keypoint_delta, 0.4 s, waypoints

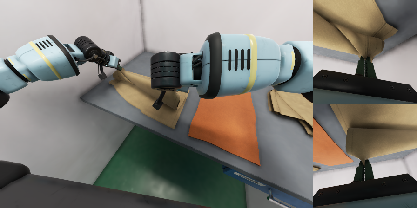R 78 270 346, 27 69 67, -93 1 37, 4. L -220 312 564, 21 73 65, -95 0 31, 4. Base. Head 8 48. Camera 1229, 0 74 67, 100 0 0

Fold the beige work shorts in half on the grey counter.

R521464542495496505503496501 L513485520503494506494494509 B500500500 E500500
